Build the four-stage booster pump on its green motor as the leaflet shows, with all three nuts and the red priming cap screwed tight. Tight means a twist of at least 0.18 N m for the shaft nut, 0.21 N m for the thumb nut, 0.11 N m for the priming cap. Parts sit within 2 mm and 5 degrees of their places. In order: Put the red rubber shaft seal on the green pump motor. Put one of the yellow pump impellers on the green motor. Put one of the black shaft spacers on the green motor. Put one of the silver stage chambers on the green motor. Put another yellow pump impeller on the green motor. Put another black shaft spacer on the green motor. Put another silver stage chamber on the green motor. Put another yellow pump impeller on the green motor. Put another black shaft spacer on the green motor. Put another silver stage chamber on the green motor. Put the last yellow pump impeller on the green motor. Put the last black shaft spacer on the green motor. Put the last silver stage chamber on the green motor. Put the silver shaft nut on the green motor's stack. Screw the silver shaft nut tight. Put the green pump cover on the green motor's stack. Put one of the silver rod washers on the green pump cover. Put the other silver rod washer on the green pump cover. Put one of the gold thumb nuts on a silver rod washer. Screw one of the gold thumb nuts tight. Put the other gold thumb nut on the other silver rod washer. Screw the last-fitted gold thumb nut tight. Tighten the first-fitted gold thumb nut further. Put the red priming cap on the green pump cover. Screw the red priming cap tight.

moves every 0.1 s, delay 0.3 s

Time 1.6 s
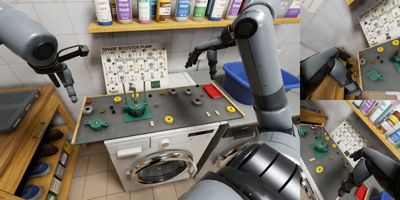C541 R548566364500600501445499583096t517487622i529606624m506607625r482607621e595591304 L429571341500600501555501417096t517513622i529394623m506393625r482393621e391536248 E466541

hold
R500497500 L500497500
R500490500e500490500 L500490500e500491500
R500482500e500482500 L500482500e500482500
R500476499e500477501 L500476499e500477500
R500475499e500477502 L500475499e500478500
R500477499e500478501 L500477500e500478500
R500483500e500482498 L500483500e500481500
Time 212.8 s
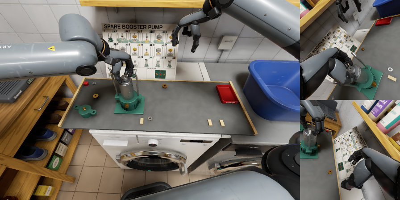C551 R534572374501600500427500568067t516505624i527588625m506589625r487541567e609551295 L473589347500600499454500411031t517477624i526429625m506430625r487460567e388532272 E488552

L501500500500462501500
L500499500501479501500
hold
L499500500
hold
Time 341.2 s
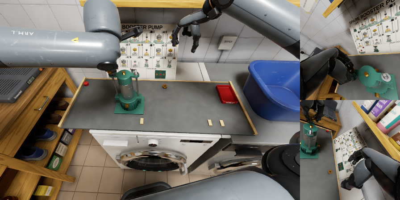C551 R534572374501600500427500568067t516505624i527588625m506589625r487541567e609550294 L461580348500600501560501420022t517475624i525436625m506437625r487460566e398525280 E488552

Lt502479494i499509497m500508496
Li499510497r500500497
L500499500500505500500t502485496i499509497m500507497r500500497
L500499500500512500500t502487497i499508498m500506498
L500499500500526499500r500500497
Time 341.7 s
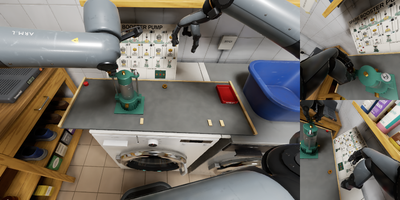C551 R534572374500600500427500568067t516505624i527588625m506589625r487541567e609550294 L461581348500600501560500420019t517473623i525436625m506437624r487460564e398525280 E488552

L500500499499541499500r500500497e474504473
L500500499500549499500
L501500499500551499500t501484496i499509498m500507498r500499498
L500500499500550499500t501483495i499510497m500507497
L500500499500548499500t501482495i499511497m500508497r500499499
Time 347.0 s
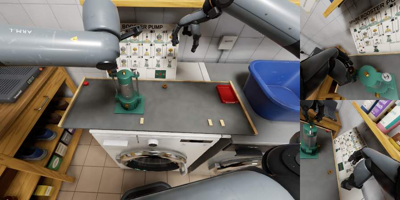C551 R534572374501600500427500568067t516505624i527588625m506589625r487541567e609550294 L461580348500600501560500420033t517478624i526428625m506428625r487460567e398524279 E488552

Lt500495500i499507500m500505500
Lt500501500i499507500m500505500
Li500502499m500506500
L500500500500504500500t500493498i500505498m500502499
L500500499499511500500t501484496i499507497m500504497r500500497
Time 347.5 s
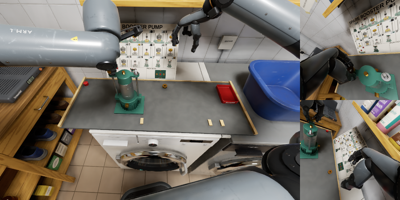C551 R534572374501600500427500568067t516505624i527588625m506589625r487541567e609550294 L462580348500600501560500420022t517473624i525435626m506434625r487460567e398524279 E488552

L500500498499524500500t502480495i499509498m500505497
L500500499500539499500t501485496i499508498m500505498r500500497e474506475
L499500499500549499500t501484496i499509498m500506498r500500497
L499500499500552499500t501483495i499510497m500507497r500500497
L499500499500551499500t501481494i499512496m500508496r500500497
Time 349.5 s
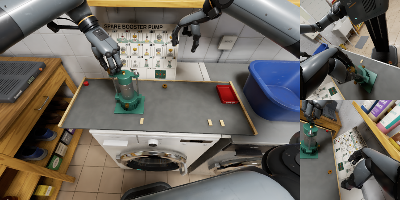C551 R534572374501600500427500568067t516505624i527588625m506589625r487541567e609550294 L461581348501600500417501556018t517471623i525437625m506436624r487458557e402543288 E488552

Lt500494499i500504499m500503499
Lt500501500i500499500m500499500r500501500
Lt500501500i500499500r500501500
Lt500501500i500498500m500498500
Lt500502500i500498500m500498500
Lt500505500i501495500m500495500r500500501
Lt499507500i501492499m500495500r500501505
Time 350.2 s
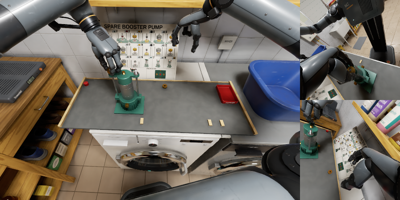C551 R534572374501600500427500568067t516505624i527588625m506589625r487541567e609550294 L461581348500600500419500558021t518473624i525435625m506434624r487458557e403543289 E488552

Lt499504500i501494499
Lt499501499i500497499r500501506
L500500500500498500500t500499500i500501500r500500505
L500500500500480500500i500501500r500500504e484495487
L499500499500459500500r500500503
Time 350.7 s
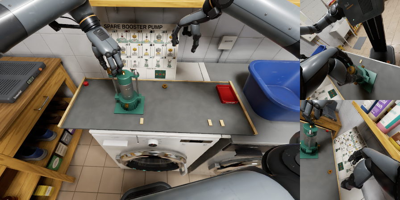C551 R534572374500600500427500568067t516505624i527588625m506589625r487541567e609550294 L461581348500600500419500558034t517479624i526428625m506429624r487459561e403543289 E488552

L498499498500449500500
L498499498500446499500e467485462
L500500499500445499500
L501500499501446500500e482474465
L502500499501450500500
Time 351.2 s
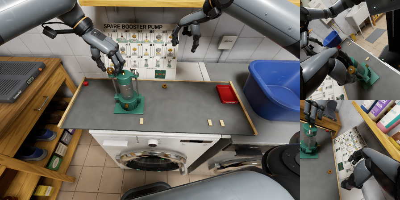C551 R534572374500600500427500568067t516505624i527588625m506589625r487541567e609550294 L461581348499600500401499512033t517478624i526428624m506428624r487460566e392540279 E488552

L502499499501453499500
L501500499501454499500e500485491
L500500500501455500500
L501500500500454500500
L501501501500451500500
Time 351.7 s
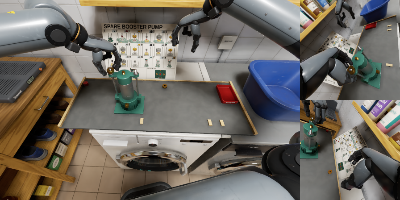C551 R534572374500600500427500568067t516505624i527588625m506589625r487541567e609550294 L461580348500600499434499425033t517478624i526428624m506428624r487460567e384529264 E488552

L501500502501448501500e524490526
L501500501501446502500
L501499501501451502500
L501499500500470501500
L500499500500489501500
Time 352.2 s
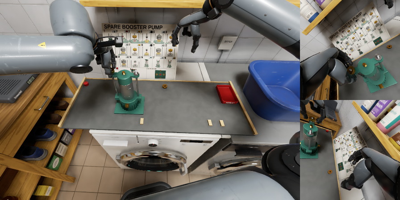C551 R534572374501600500427500568067t516505624i527588625m506589625r487541567e609550294 L461581348501600499517499401033t517478624i526428624m506428624r487460567e390524270 E488552

hold
hold
hold
Lt500499500
Lt500495500i500504500m500505500
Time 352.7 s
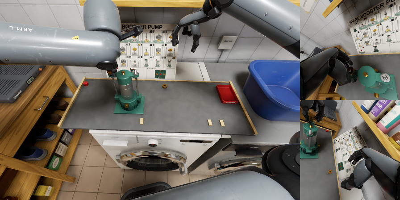C551 R534572374501600500427500568067t516505624i527588625m506589625r487541567e609550294 L462580348500600500560500420033t517478624i526428624m506428624r487460567e399522279 E488552

hold
L499500499t500495500i500504500m500505500
Lt499500500i500504500m500505500
Lt500501500i500504500m500505500
Li500504500m500505500
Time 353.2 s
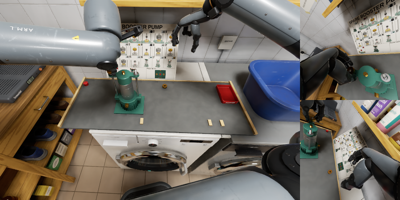C551 R534572374500600500427500568067t516505624i527588625m506589625r487541567e609550294 L462580348500600500560500420027t517475624i526431624m506432624r487460567e399522279 E488552

Li500505500m500499500
Li500502500m500499500
L501500499500504500500t500491498i500502499m500504498r500500499e498497497
L501500499500511500500t501485496i500504498m500507497r500500497
L500500499500524499500t500490498m500505499
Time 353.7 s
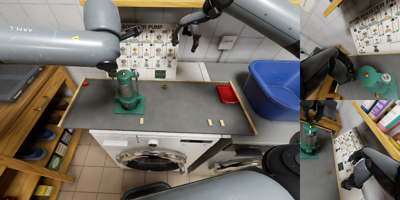C551 R534572374501600500427500568067t516505624i527588625m506589625r487541567e609550294 L461580348500600500560500420023t517476624i525436625m506437625r487460567e399522278 E488552

L500500499500540499500t501491498i500506499m500505499r500500497
L500500499500549499500t501489497i499507498m500506498r500500497e472509471
L500500498500551499500t501487497m500507497r500500497
L500501498500550499500t501485496i499508497m500507497r500500497
L500500498500547499500t501484496i499510497m500508497r500500497
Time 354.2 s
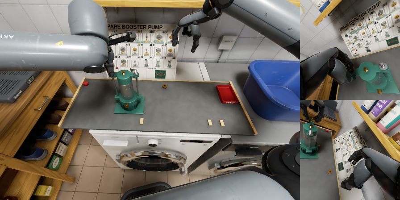C551 R534572374500600500427500568067t516505624i527588625m506589625r487541567e609550294 L461581348500600500528500404020t517473623i525436624m506437625r487460564e392524272 E488552

L500500498500545499500t501483495
L500500499500544499500m500509496r500499498
L500500499500543500500t501484495r500499498e501519513
L499500499500545500500
L499500499499548500500
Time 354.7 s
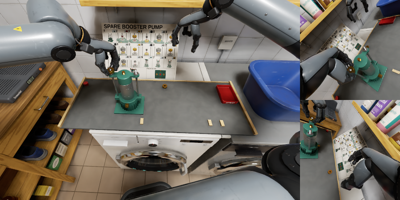C551 R534572374500600500427500568067t516505624i527588625m506589625r487541567e609550294 L461581348500600500441500419019t517472623i525436624m506437624r487460559e384528263 E488552

L499500499499550500500m500509497r500499499
L499500499500551500500e526514534
L499500499500552500500
L499500499500550500500
L499500499500534500500
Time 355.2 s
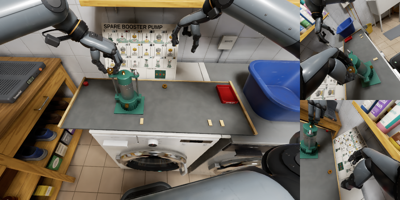C551 R534572374501600500427500568067t516505624i527588625m506589625r487541567e609550294 L461581347500600500400500493018t517472623i525436624m506437624r487458557e389539275 E488552

L499500499500514501500
hold
hold
Lt501486496i499508498m500507497
Lt500494499i500503499m500503499
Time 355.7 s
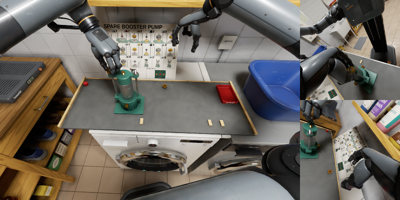C551 R534572374500600500427500568067t516505624i527588625m506589625r487541567e609550294 L461581347501600500419501558018t517472623i525436624m506438624r486458556e402543288 E488552

Lt500501500i500499500m500499500
Lt500501500m500499500
Lt500501500i500498500m500498500
Lt500502500i500498500m500498500
Lt500504500i500495500m500495500r500500501
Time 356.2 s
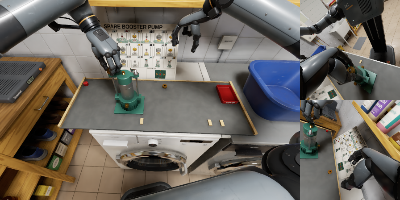C551 R534572374500600500427500568067t516505624i527588625m506589625r487541567e609550294 L461581347500600500419500559021t517474623i525435624m506437625r486458556e402543288 E488552

Lt500505500m500492500r500501505
Lt500502500i500496500
Lm500497500r500501505
L500500500500499500500r500501505
L500500500500482500500r500501505e486495489
L499500500500461500500
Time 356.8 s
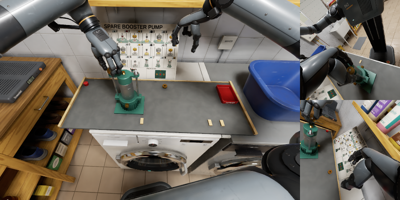C551 R534572374501600500427500568067t516505624i527588625m506589625r487541567e609550294 L461581347500600500419500558033t517478623i526430625m506428625r487459560e402543288 E488552

L498500499500449500500e464489465
L499500498500446500500
L500499499501445500500
L501499500501446499500e481474464
L502499500501449499500
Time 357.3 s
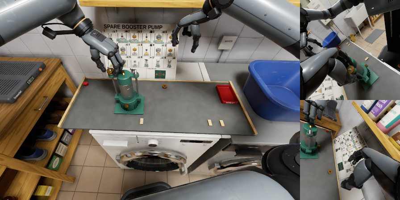C551 R534572374500600500427500568067t516505624i527588625m506589625r487541567e609550294 L461581348499600499401499514033t517478623i526429625m506428625r487460566e392540279 E488552

L502499499501453499500
L501500499501455500500
L501500500501455500500e504488499
L501500501501454500500
L502499501501451500500
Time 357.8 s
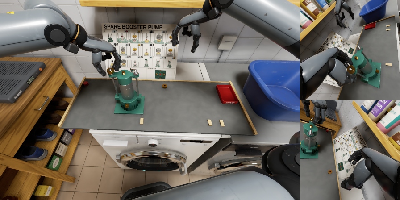C551 R534572374500600500427500568067t516505624i527588625m506589625r487541567e609550294 L461581348500600499432499426033t517478623i526429625m506428625r487460566e384529264 E488552

L502499501500447501500e523491527
L501500501500446501500
L501499502501450502500e534489531
L501499501501468502500
hold
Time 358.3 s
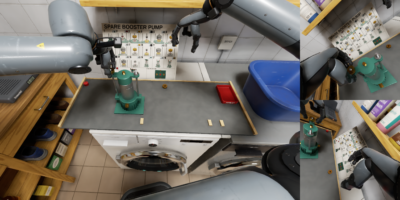C551 R534572374501600500427500568067t516505624i527588625m506589625r487541567e609550294 L461581348501600499516499401033t517478623i526429625m506428625r487460566e390524270 E488552

hold
hold
L499500500500500500500
hold
L500500500
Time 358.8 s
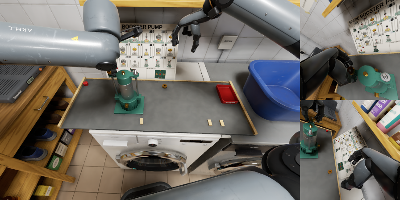C551 R534572374500600500427500568067t516505624i527588625m506589625r487541567e609550294 L461581348500600500560500420033t517478623i526429625m506428625r487460566e399521278 E488552

L499500500
hold
hold
hold
L501499500t500498500i500502500m500503500
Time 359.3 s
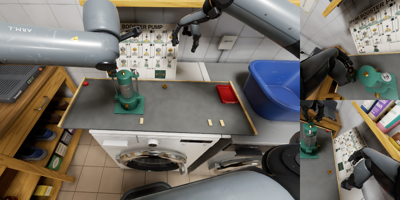C551 R534572374500600500427500568067t516505624i527588625m506589625r487541567e609550294 L461581348500600500560500420033t517478623i526429625m506428625r487460566e399521278 E488552

L502499499t500496500i500505500m500505500
Lt500496500m500505500
Lt500496500i500505500m500505500
Lt500496500i500505500m500505500
Li500505500m500505500
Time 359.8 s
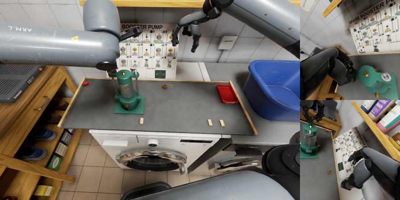C551 R534572374500600500427500568067t516505624i527588625m506589625r487541567e609550294 L461581348500600500560500420027t517476623i525432625m506431625r487460566e399521278 E488552

L500500500500506500500t500500499i500501500m500501499
L500500500500516500500t501493498i500503499m500503498r500500499
L500500499500531499500t501486496i500505498m500506497r500500497
L500500499500545499500t501482495i499507497m500508496e472508473
L499500499500551499500m500508497r500500497
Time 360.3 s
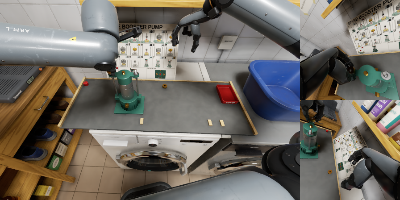C551 R534572374500600500427500568067t516505624i527588625m506589625r487541567e609550294 L461581348500600500554500416021t517474623i525436625m506435625r487460566e398521278 E488552

L499500499500551499500i499507498m500509497r500500497
L499500499500549499500
L499500500500546499500r500500497e492504489
L499500500500544499500i499508498
L499500500500543499500r500499497e499515508
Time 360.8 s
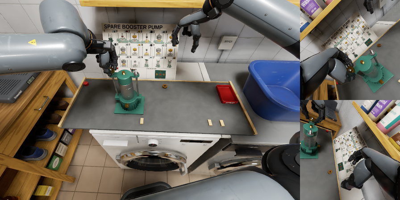C551 R534572374500600500427500568067t516505624i527588625m506589625r487541567e609550294 L462581348500600499473499404018t518471623i525436624m506436624r487460562e386526266 E488552

L499500501500544499500
L499500501500547499500
L500500501500549500500r500499498
L500500501499550500500
L500500501499552500500
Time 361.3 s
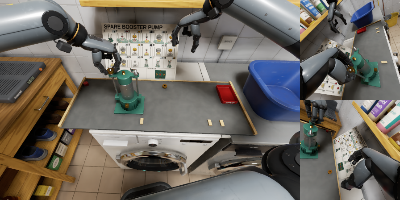C551 R534572374500600500427500568067t516505624i527588625m506589625r487541567e609550294 L461581348500600500411500455018t518471623i525437624m506436624r487459558e385532267 E488552

L500500501499552500500e536512537
L500500501499545500500
L501500500499526500500
L501500500499509500500
Lt499484496r500499500
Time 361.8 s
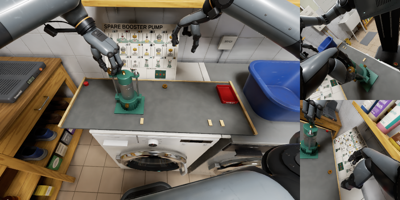C551 R534572374501600500427500568067t516505624i527588625m506589625r487541567e609550294 L461581348500600500411500545018t518471623i525437624m506436624r487458556e397542284 E488552

hold
hold
Lt499486496i500506498m500508497
Lt500493498i500503499m500503499
Lt500500499i500499500m500499500
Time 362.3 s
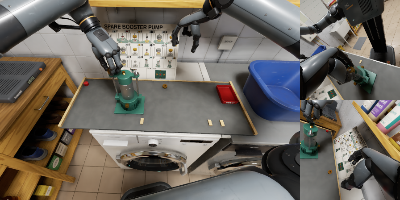C551 R534572374501600500427500568067t516505624i527588625m506589625r487541567e609550294 L461581348500600499419500558018t517471623i525437624m506436624r486457556e403543289 E488552

Lt500501500i500499500
Lt500501500i500498500m500498500
Lt500502500i500498500m500498500
Lt500503500i500496500m500496500
Lt499505500i501494500m500495500r500502504
Lr500503506
Lt499502500r500502507
Lm500499500r500501506
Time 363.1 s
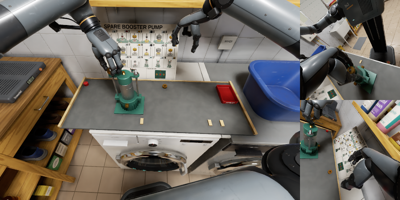C551 R534572374501600500427500568067t516505624i527588625m506589625r487541567e609550294 L461581347500600499419501558026t518476623i525433624m506432624r486457556e403543288 E488552

L500500500500486500500r500500504
L500500500501466500500r500500503e473493478
L499500499501455500500
L498499498500452500500
L499500499500451500500e473484465
